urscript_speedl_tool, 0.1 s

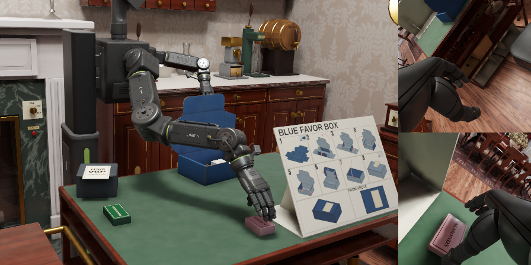R 186 497 1103, 15 99 2, 49 -5 -87, 81, tips 13 -11 103, 18 88 104, 4 90 105, -10 90 102, -23 88 86. L 40 435 2206, -1 100 5, -26 -5 96, 45, tips 12 -11 104, 18 -68 105, 3 -69 106, -11 -68 102, -23 -70 92. Base. Camera 556, 1 26 97, 100 -4 0

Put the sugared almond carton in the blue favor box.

speedl(in_tool([-0.014, 0.000, 0.085, 0.01, -0.01, 0.07]), a=5) # right
rq_move(0) # right
set_thumb([0.000, 0.000, 0.000]) # right
set_index([0.000, 0.000, 0.000]) # right
set_middle([0.000, 0.000, 0.000]) # right
set_ring([0.000, 0.000, 0.000]) # right
set_little([0.000, 0.000, 0.000]) # right
speedl(in_tool([0.000, 0.000, 0.000, 0.00, 0.00, 0.00]), a=5) # left
rq_move(112) # left
set_thumb([0.000, 0.000, 0.000]) # left
set_index([0.000, 0.000, 0.000]) # left
set_middle([0.000, 0.000, 0.000]) # left
set_ring([0.000, 0.000, 0.000]) # left
set_little([0.000, 0.000, 0.000]) # left
set_base([0.000, 0.000, 0.00])
